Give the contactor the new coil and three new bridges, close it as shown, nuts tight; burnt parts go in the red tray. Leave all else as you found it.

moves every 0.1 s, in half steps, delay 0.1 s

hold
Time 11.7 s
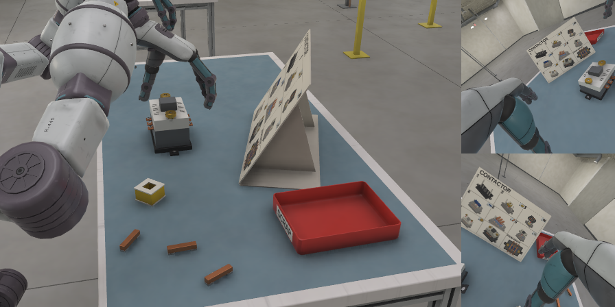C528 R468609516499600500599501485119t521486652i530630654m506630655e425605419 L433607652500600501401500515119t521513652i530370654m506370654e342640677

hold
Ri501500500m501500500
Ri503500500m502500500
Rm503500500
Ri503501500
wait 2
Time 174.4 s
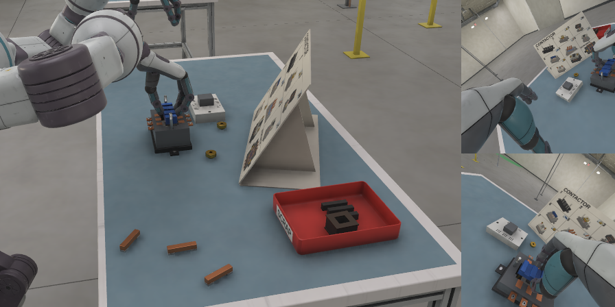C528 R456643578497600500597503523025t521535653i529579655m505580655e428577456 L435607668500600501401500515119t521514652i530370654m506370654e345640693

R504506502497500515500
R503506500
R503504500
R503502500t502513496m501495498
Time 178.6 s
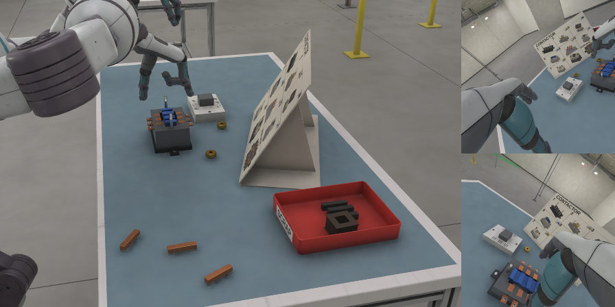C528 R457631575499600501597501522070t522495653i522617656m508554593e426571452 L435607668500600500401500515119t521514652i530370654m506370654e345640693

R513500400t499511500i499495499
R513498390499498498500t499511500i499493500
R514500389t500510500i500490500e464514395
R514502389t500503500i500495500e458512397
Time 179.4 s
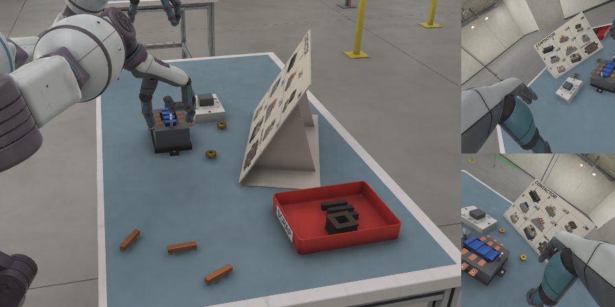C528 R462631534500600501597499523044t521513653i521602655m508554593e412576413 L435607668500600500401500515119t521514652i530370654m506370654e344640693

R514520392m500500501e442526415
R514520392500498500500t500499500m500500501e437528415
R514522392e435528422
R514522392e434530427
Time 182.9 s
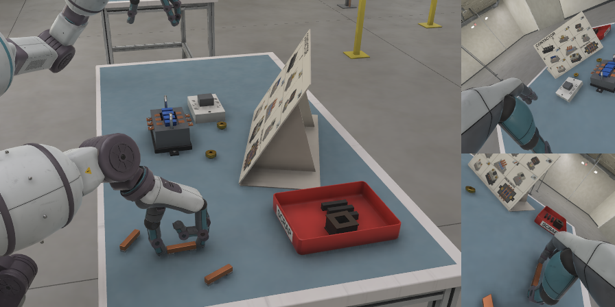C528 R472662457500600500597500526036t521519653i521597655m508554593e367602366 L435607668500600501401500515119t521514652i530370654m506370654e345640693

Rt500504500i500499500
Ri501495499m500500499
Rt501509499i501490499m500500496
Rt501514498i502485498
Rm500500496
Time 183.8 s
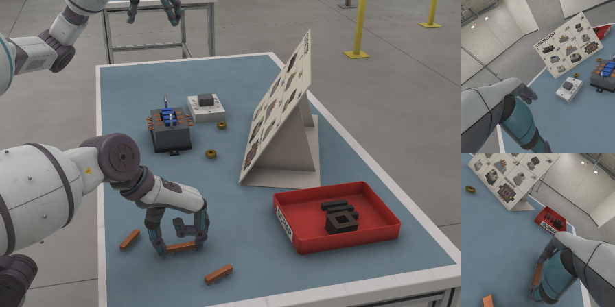C528 R472662457500600500597500526033t521521653i522594655m509554585e367602366 L435607668500600501401500515119t521514652i530370654m506370654e345640693

R500462503
R498452510m500500496e503476503
R496454527
R494464546
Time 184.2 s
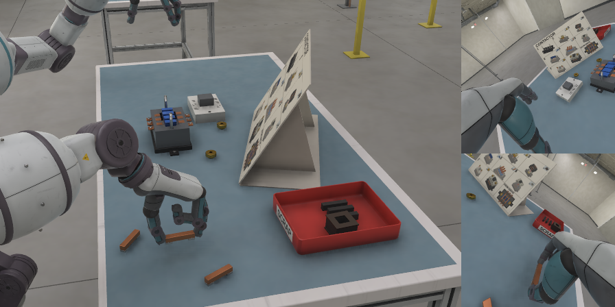C528 R472654459500600501597500526033t521521653i522594655m509554581e367599367 L435606668500600501401500515119t521514652i530370654m506370654e344640693

R491476570m500501498
R491476589e558478535 Le501500502
R488474604e567470543
R486472608e572470552
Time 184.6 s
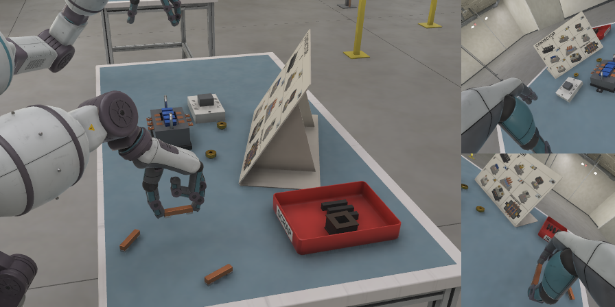C528 R470649474500600500597500526033t521521653i522593655m509555579e375596371 L435607668500600501401500515119t521514652i530370654m506370654e344640693

R485470609500502500500e573472556
R486468611e573470562
R485474609e573472569
R485476609e570472572
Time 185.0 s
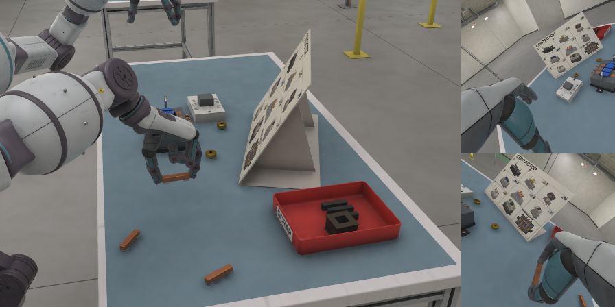C528 R467643496500600500597500525033t521521653i522593655m509555578e389589382 L435606668500600501401500515119t521514652i530370654m506370654e344640693

R486472611e567470574
R486472611e565468581
R485474609500502500500e562468584
R485474609e560470590
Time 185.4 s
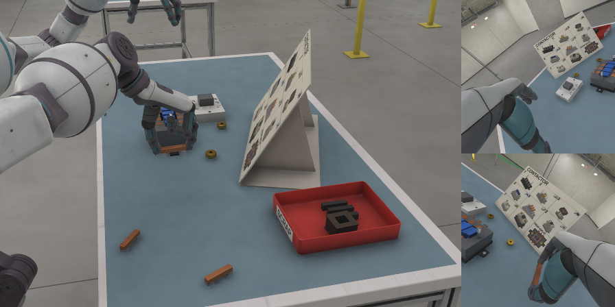C528 R464637518500600500597500525033t521521653i522593655m509555578e403583398 L435607668500600501401500515119t521514652i530370654m506370654e344640693

R487470610e556470594
R486476611e552472600
R484484612e548476601
R486486611e542476600
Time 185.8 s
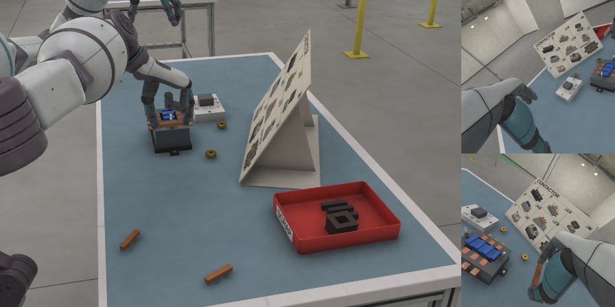C528 R462632541500600500597500524033t521521653i522593655m509555578e415577417 L435607668500600501401500515119t521514652i530370654m506370654e344640693

R486494608503502500500e538484601
R487496602e533488598
R489504587e527496585
R492510569e519498570
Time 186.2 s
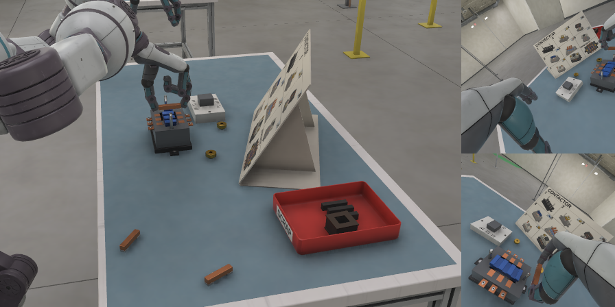C528 R459631562499600501597500523033t521521653i522593655m509555578e423574437 L435607668500600501401500515119t521514652i530370654m506370654e345640693

R493528545
R496544524
R499550508
R500542503500500500500
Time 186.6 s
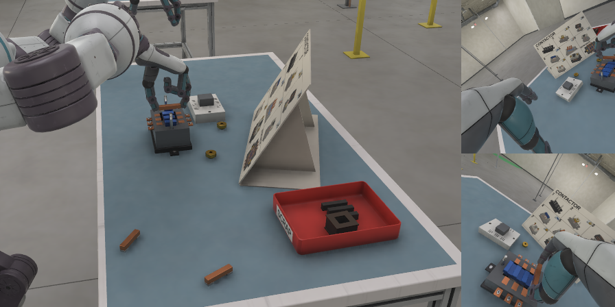C528 R458638571500600501597500523033t521521653i522593655m509555578e426575448 L435607668500600501401500515119t521514652i530370654m506370654e344640693

R500524500
hold
hold
hold
hold
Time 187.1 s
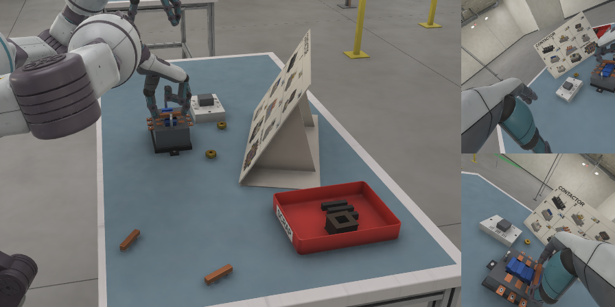C528 R458642571500600501597500523033t521521653i522593655m509555578e427579448 L435607668500600501401500515119t521514652i530370654m506370654e344640693

R500500500t502515498
hold
hold
hold
hold
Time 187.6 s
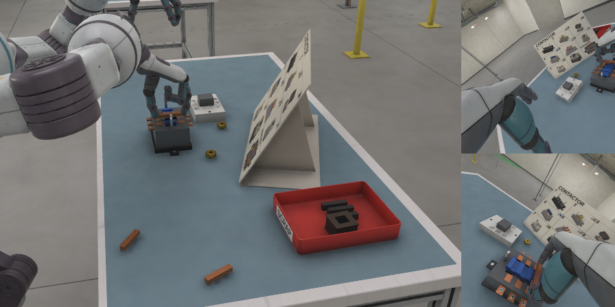C528 R458642571500600501597500523033t522521653i522593655m509555578e427579448 L435607668500600501401500515119t521514652i530370654m506370654e344640693

R501502502500500506500
R505504503497502513500
R507506502497502515500
R507508502497500513500e502502509
R504508502498500507500
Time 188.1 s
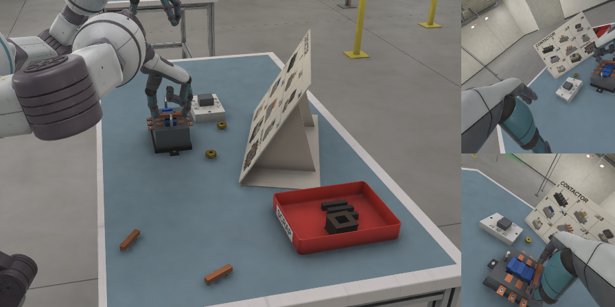C528 R458643571493600499597507522033t522521653i522593655m509555578e428580449 L435607668500600501401500515119t521514652i530370654m506370654e344640693

R501508502
R494504500
R493504498
R493502498500500497500
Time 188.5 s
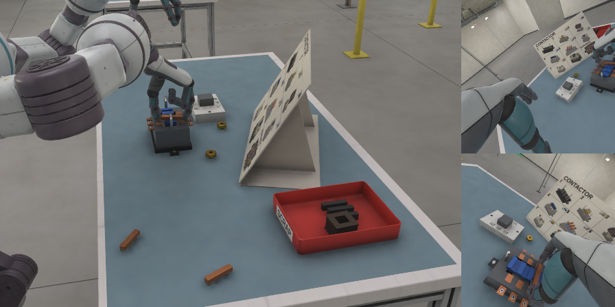C528 R458645571490599499597510522033t522521653i522593655m509555578e428580450 L435607668500600501401500515119t521514652i530370654m506370654e345640693

R497504500502500493500
R497504500504500489500
R497504500504500486500
R497502500501500489500
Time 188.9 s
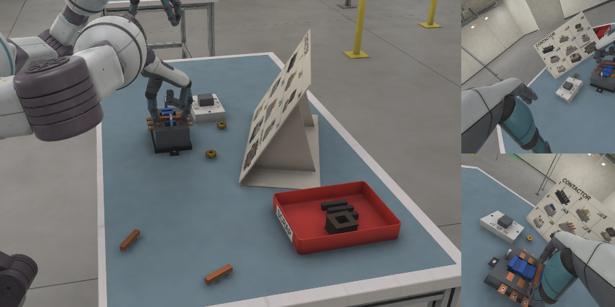C528 R458645571494600500597506522033t522521653i522594655m509555578e428580449 L435607668500600500401500515119t521514652i530370654m506370654e345640693

R499500498500500494500
hold
hold
hold
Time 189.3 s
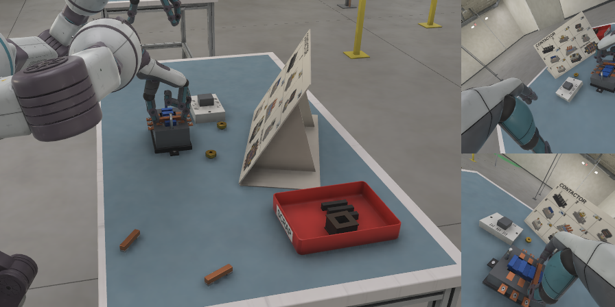C528 R457645571499600501598500522033t522521653i522593655m509555578e428580449 L435607668500600500401500515119t521514652i530370654m506370654e345640693

R501502502t501508499i501493499
Rt499500500i500499500
Rt500499500i500501500
R500498500
R500480500t500499500i500501500
R502460499i500501500e492470496
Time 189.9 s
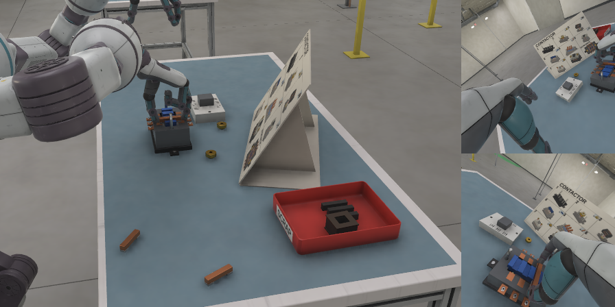C528 R458645571499600501598501522036t522519653i521595655m509555578e428580449 L435607668500600501401500515119t521514652i530370654m506370654e345640693

R500440494t500495500i500505500m500500501
R501436486499498498500t500496500i500506500m500499507
R507448468499496498500m500498509
R514466449500494500500i500502500m500498509
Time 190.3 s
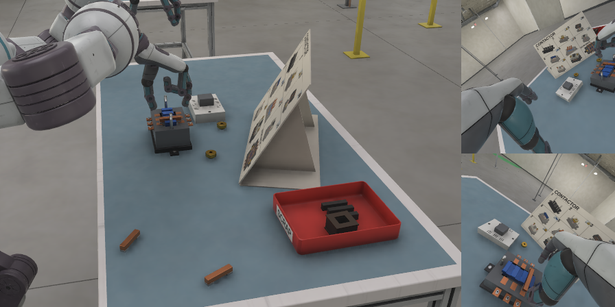C528 R458633569500600500597500523042t522515653i521600655m509554582e426574447 L435607668500600500401500515119t521514652i530370654m506370654e344640693

R520486424501492502500m500500507e477504423
R522494408501490502500m500501505e470510405
R525498396500490500500e464518395
R525502390500490500500m500501502e458522394
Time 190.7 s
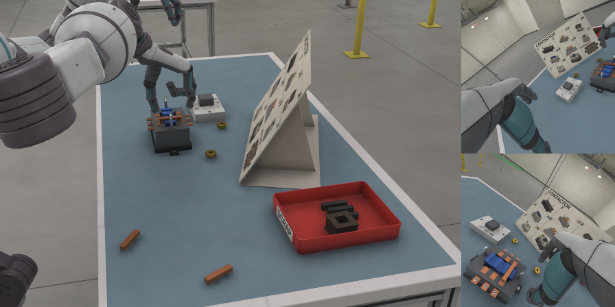C528 R462630554500600501596500529043t522514653i521601655m509554591e421574433 L435607668500600500401500515119t521514652i530370654m506370654e344640693

R528506388500490500500
R528508388500488500500m500500501
R528512388498488501500e447530406
R527516389498490501500e445528413
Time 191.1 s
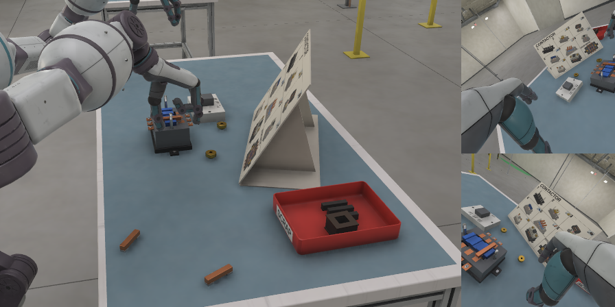C528 R468632531500600501593499536043t522514653i521601655m509554593e412580411 L435607668500600500401500515119t521514652i530370654m506370654e344640693

R528516390500490500500e442532415
R528518390500490500500e442536421
R528518388500488500500e441532427
R527520389500488500500e440526435
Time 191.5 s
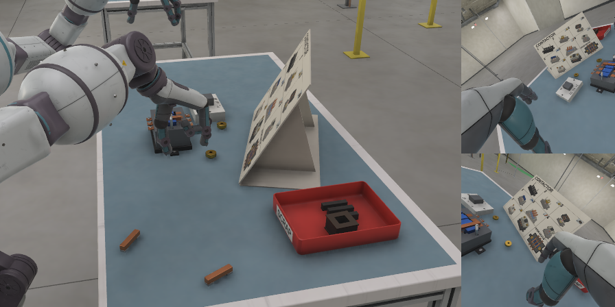C528 R473635509500600501590500543043t522514653i521601655m509554593e401586394 L435607668500600500401500515119t521514652i530370654m506370654e344640693

R528516390500490500500
R528516390500490500500
R528518388498490501500
R528518388500490500500e450526459
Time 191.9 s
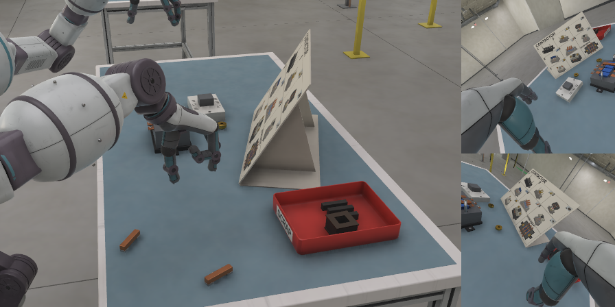C528 R479639486500600501586500550043t522514653i521601655m509554593e389592381 L435607668500600500401500515119t521514652i530370654m506370654e344640693

R528518390500490500500e449518461
R528518390500488500500
R530516389500488500500
R527520389498490501500
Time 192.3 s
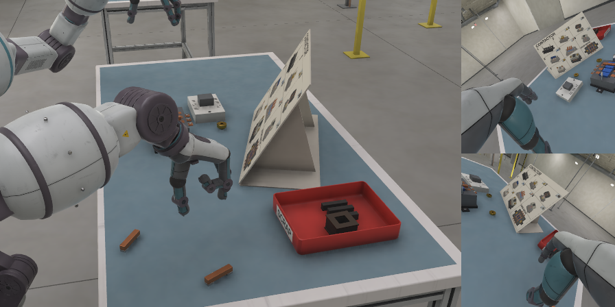C528 R484642463500600501582500557043t522514653i521601655m509554593e379597373 L435606668500600500401500515119t521514652i530370654m506370654e344640693

R526518394497490500500e472518482
R524516407499490498500e478512487
R519514429500494500500e485506492
R513516453500496500500
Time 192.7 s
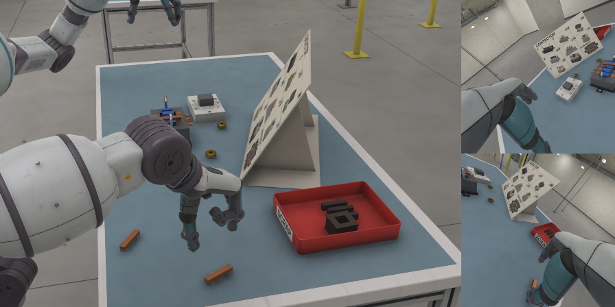C528 R489646443500600501578499563043t522514653i521601655m509554593e373602369 L435607668500600500401500515119t521514652i530370654m506370654e344640693

R506522476
R501530489
R500520497
hold
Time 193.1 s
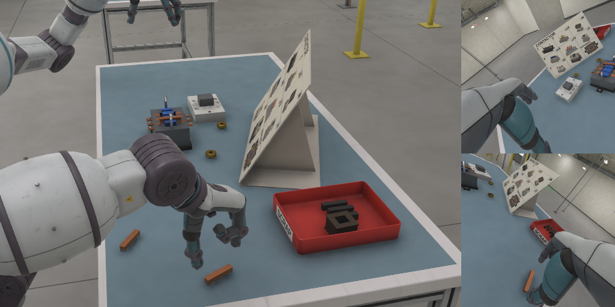C528 R491651438500600500577500564043t522514653i521601655m509554593e371604369 L435607668500600500401500515119t521514652i530370654m506370654e344640693

hold
hold
hold
R500518500
R500536500
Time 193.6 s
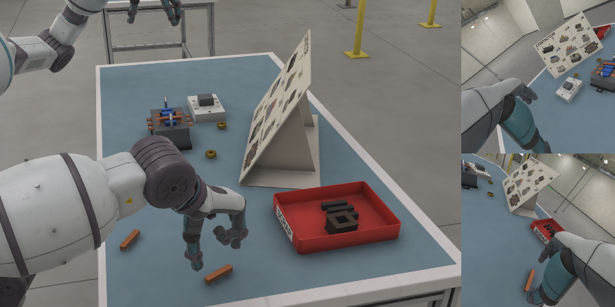C528 R491651438500600500577500564043t522514653i521601655m509554593e371604369 L435607668500600501401500515119t521514652i530370654m506370654e344640693

R499550498
R499548498
R498540501
R498526501
